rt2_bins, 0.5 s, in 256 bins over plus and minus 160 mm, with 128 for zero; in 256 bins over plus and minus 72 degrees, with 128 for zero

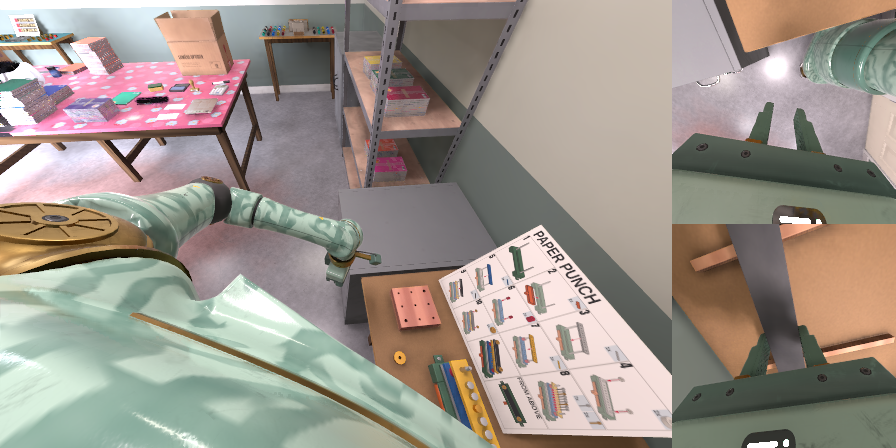R 199 -629 74, 0 0 -100, -56 83 0, 40. L 333 180 160, 0 0 -100, -99 -17 0, 30. Base. Camera 77 39 788, 53 33 -78, 53 -85 0

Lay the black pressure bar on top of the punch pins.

0 116 182 197 128 129 142 185 128 128 128 128 128 128 187 128 128 128
